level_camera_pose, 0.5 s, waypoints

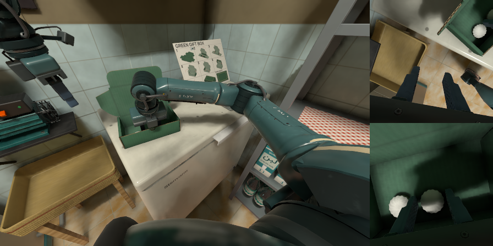R -133 327 368, -13 95 28, 90 0 43, 48. L -337 170 322, -1 99 14, 79 10 -60, 40. Base. Camera 350, 0 63 78, 100 0 0
R467582342487595528590500543048 L416543330499599514579510440040 B500500500

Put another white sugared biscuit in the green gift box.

R471570343487595528590500543048
